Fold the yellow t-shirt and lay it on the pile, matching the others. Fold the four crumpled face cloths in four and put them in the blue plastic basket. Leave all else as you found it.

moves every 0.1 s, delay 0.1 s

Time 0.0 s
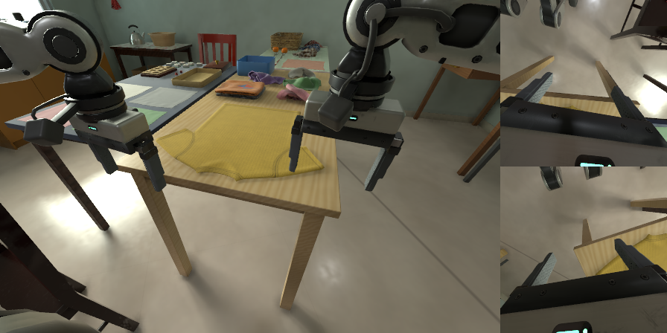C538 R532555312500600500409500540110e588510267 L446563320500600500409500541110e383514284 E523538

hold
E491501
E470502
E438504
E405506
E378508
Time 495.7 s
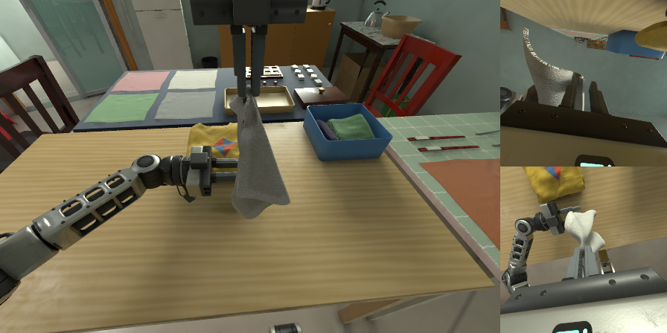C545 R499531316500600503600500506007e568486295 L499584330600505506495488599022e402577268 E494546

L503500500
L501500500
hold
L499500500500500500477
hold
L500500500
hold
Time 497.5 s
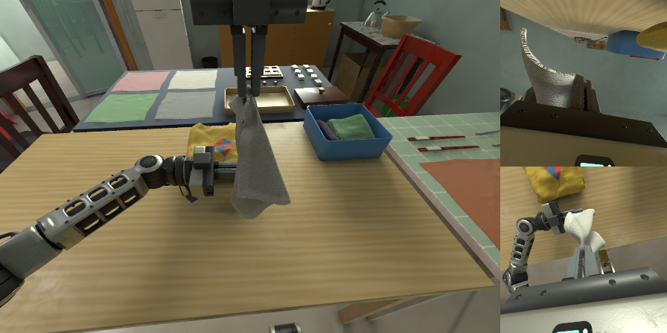C545 R499531316500600503600500506007e568486295 L500584330600505506495488599002e402577268 E494546

hold
hold
hold
R502499500500498500500 L497498499500499502500
R504497500500497500500 L493496499500499504500
R506496500500496500500 L491495498499500505500
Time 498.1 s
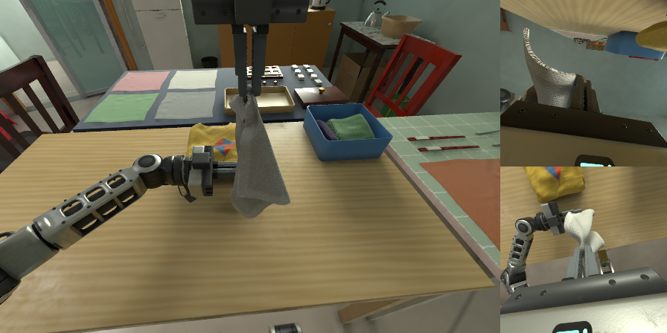C545 R499531316500600503600500508007e568486295 L499583329600507507494488599002e402577268 E494546

R506497500500495500500 L490495498499500505500
R507497501500494499500 L489493497499500506500
R507497501500493499500 L489492497499500506500
R507497500500493500500 L488491497499500507500
R508497500500492500500 L487490497499500508500e485479501
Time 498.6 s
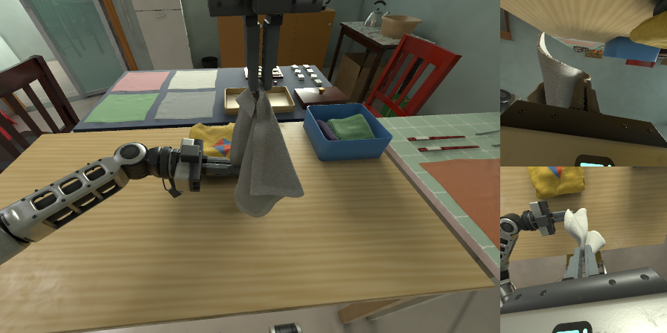C545 R503529316500600503598499518007e571486294 L493580328598518507495489599002e395570268 E494546

R508497501500490500500 L486489497499500508500e485477501
R508498501500489500500 L486489497499499508500
R508499500500488499500 L486488497499499509500
R509500500500486499500 L485486496499500509500
R508500500500485499500 L485485496499500509500
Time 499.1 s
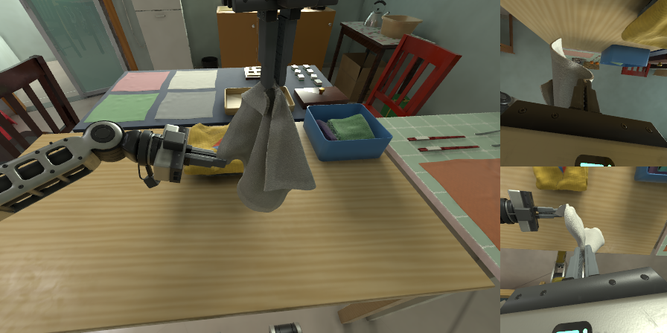C545 R507528316500600503593499537007e575488294 L486574327594534508495490599002e387558268 E494546

R508501500499485500500 L486485496498500510500
R507503500499484502500 L486484496498500510500
R507504501500483503500 L486484496499500510500
R506504501501482505500 L486484497499499510500
R505505500500482507500 L488484497498499510500
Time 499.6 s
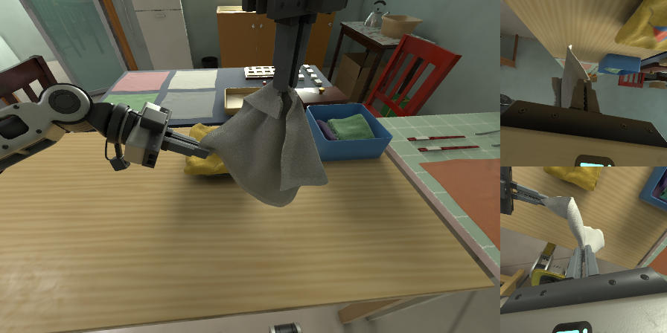C545 R511530316496600502578501563007e580492295 L477565324586551508496491600002e382547267 E494546

R505506500500483508500 L489484496498500510500
R505507500501483508500e518512497 L490484496499500510500e498480503
R503508500502484508500 L490484497499500510500
R502508500502484509500 L491485497498500510500
R502509500502484510500 L492486497498499510500
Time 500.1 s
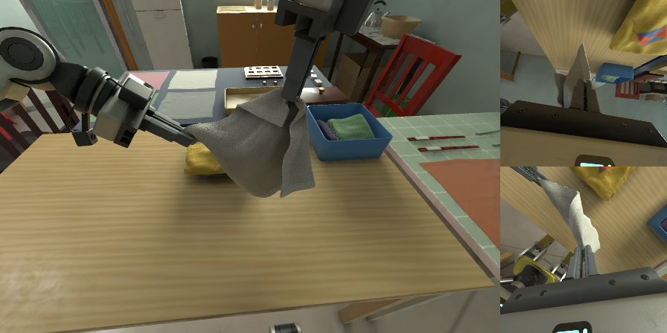C545 R513533316481598501553509584007e589499294 L471556323575566507497492600002e381537269 E494546

R502510500503485510500 L492486497499499509500
R501510499504485511500 L493485496499500509500
R500511499504485511500 L493485497498500510500
R500512500504486511500 L494486497498500510500
R499513500504487512500 L495487497498500510500
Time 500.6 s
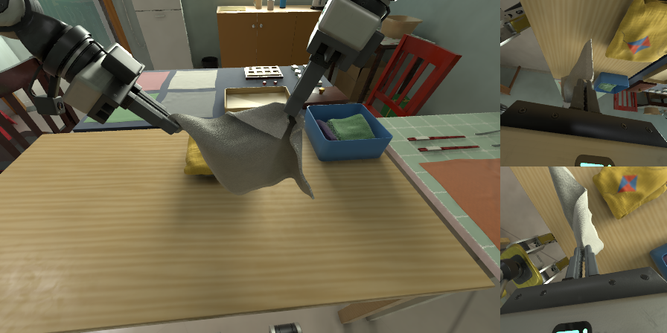C545 R514539316462592499525511596007e598509292 L467548321561579506497494600002e382529271 E494546

R497514500505487513500 L495487497498499510500
R497515499505488514500 L496486497499499511500
R496516499506489514500 L497486497499499511500
R495517499506490514500 L498487497498500511500
R494518499504492514500 L498488497498500511500
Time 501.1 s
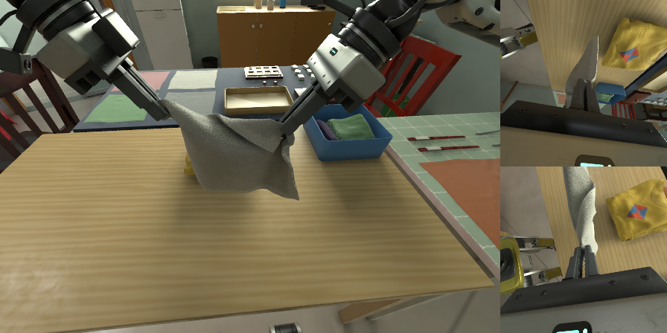C545 R512547316440580498501504600006e607521287 L465541319544590505496496600002e387521276 E494546

R493518499503494514500 L499489497498499511500e511481507
R493517499502497513500 L500489496498499511500
R492517499500499512500 L501490497499500511500
R491517499499500512500 L502491498499500510500
R491517499499500511500 L503492498498499510500
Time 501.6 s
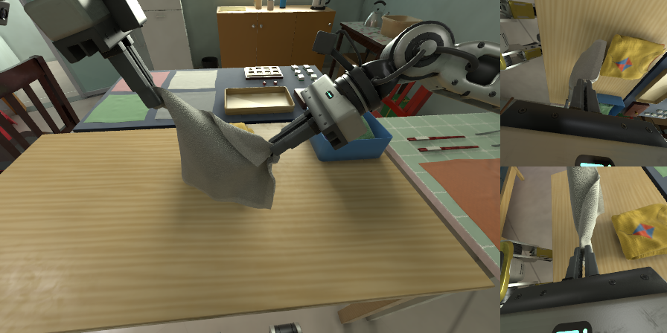C545 R508557315423563496494499600006e612532282 L465535318524597504496497600002e394511281 E494546

R490517499499500510500 L503493497498499510500
R490516499499500510500 L504494497499500509500
R490515499499499509500 L504494498499500508500e514485504
R490514499499499508500 L504495498498499508500e515483503
R489514499499500507500 L505496498499499508500e515484502
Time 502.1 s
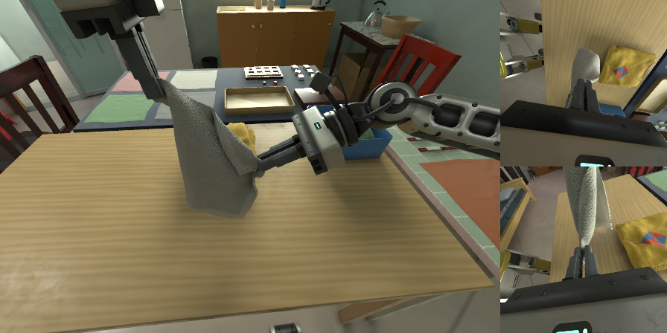C545 R503566315412548494493500600006e612540280 L467532317507600502495499600002e402504284 E494546

R490513499500500506500e497509502 L505497498499500508500e515485502
R490511499500500505500 L505497499499500507500e514486501
R491510499500500505500 L505497499499499507500e514487501
R491510499500500504500 L505498499499499506500e513488500
R492508499500500504500 L505499498499500505500e512489500
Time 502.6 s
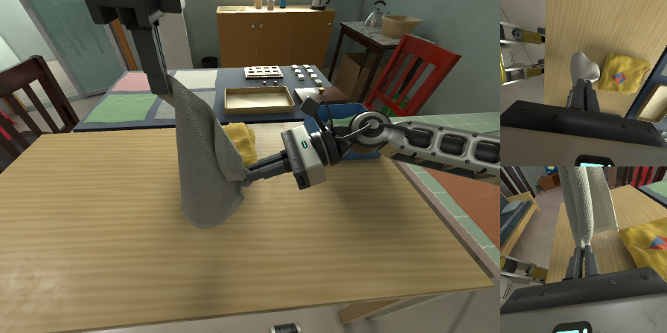C545 R497572314408538494494500600006e610546281 L469530316493600500494499600002e410495285 E494546

R492507499499500503500 L504499499499500505500e511490499
R493506499500500502500 L503499499499500504500e510491499
R497504499500500501500
hold
L500500500
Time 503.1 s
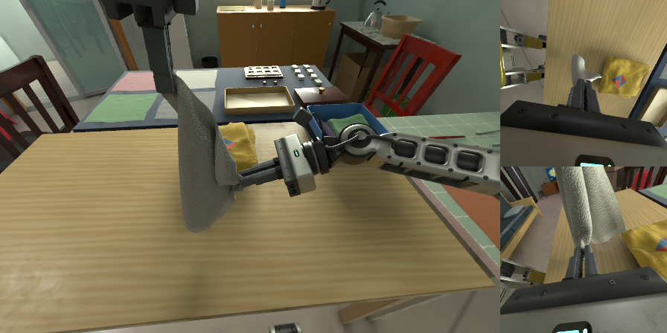C545 R494575314406534494494500600006e608550282 L471529315486599499494500600002e415490284 E494546

hold
R500500500
hold
hold
hold
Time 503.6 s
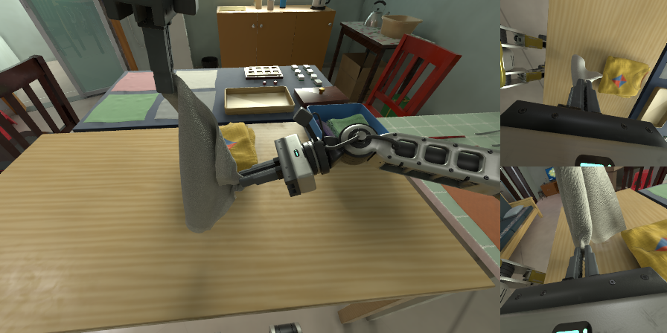C545 R494575314406534494494500600006e608550282 L471529315487599499494500600002e415491284 E494546

hold
hold
hold
hold
hold
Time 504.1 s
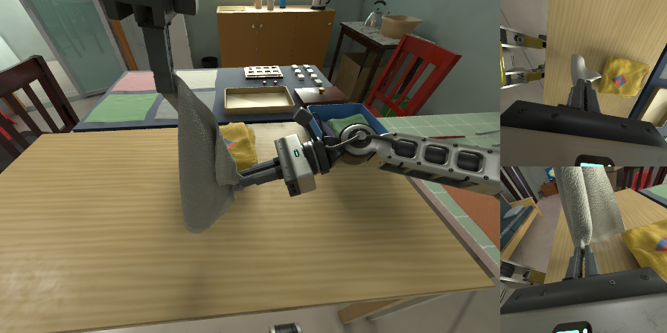C545 R494575314406534494494500600006e608550282 L471529315487599499494500600002e415491284 E494546

hold
hold
hold
hold
hold
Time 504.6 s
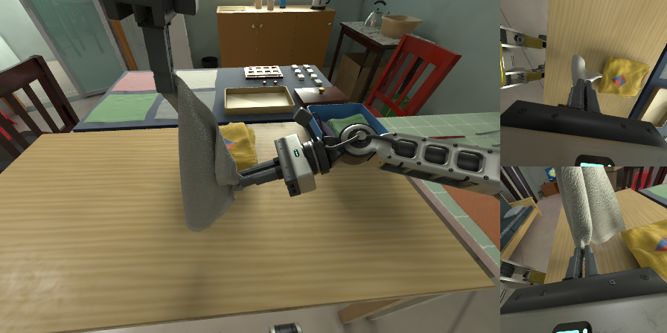C545 R494575314406534494494500600006e608550282 L471529315487599499494500600002e415491284 E494546

hold
hold
hold
hold
hold
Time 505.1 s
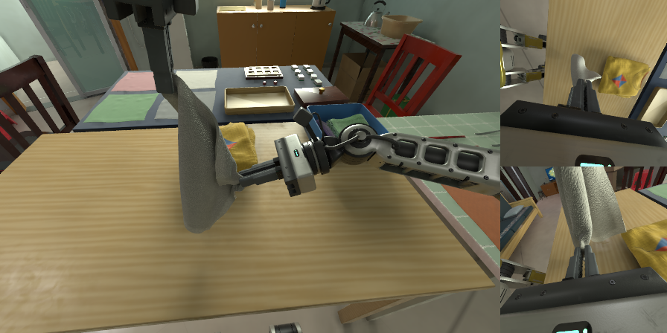C545 R494575314406534494494500600006e608550282 L471529315487599499494500600002e415491284 E494546

hold
hold
hold
hold
hold
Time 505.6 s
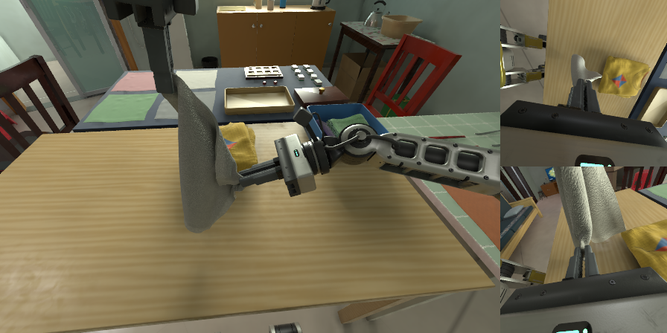C545 R494575314406534494494500600006e608550282 L471529315487599499494500600002e415491284 E494546

hold
hold
hold
hold
hold
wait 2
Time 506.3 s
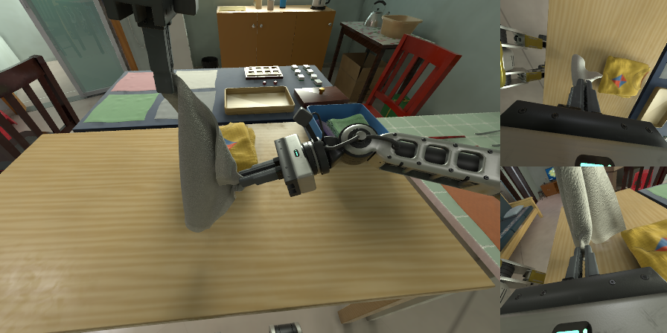C545 R494575314406534494494500600006e608550282 L471529315487599499494500600002e415491284 E494546

hold
hold
hold
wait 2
R500500500500500500515
hold
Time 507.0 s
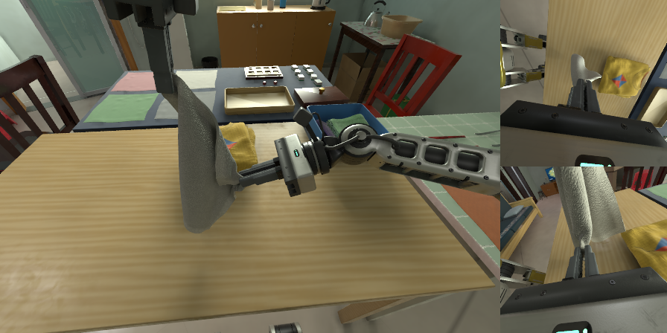C545 R494575314406534494494500600006e608550282 L471529315487599499494500600002e415491284 E494546

hold
hold
R501500500500500501503
R504501501
R507502501500500502504
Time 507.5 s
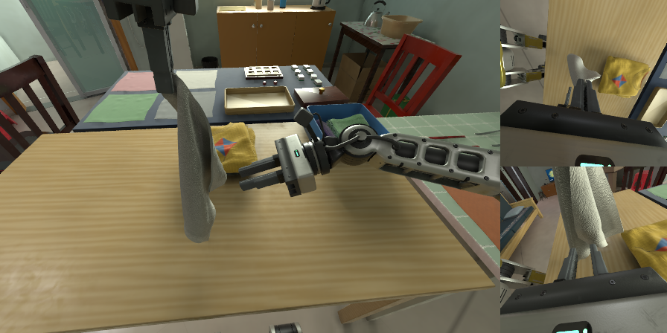C545 R495575314406534494494500600024e608550281 L471529315487599499494500600002e415491284 E494546

R510502501500500503500
R512503501500500503505
R513502501500500504500
R512503501500500504504
R511503501500499503500
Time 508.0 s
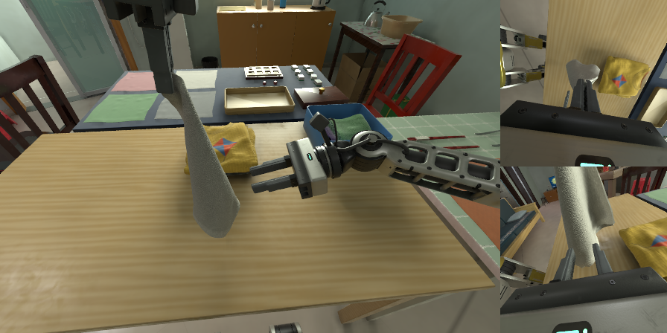C545 R501576315404528494494500600037e611553276 L471529315487599499494500600002e415491284 E494546

R510502501500500503500
R508502500499500502500
R505501500499500501500
hold
R500500500500500500503
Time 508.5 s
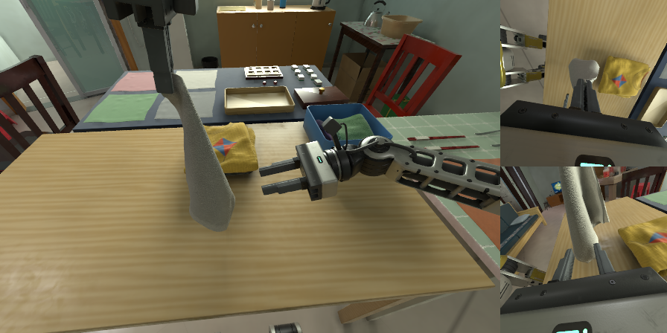C545 R505577315403525494494500600037e613554273 L471529315487599499494500600002e415491284 E494546

hold
hold
hold
hold
hold
